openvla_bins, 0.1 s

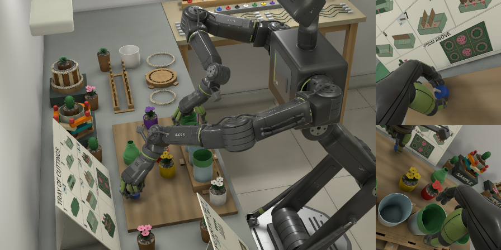R 12 4 1959, 7 81 59, -100 9 -2, 76, tips 15 1 124, 24 92 125, 7 93 125, -10 41 65, -22 40 59. L -177 222 1837, 3 81 58, 83 -35 43, 24, tips 16 -27 124, 24 -65 125, 6 -67 125, -10 -40 62, -20 -39 56. Base. Camera 1301, -4 -81 -59

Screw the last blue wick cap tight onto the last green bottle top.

125 116 126 128 130 129 204 128 128 128 128 128 128 128 128 128 128 128 128 128 128 128 126 111 130 128 130 130 25 128 128 128 128 128 128 128 128 128 128 128 127 128 128 128 128 128 128
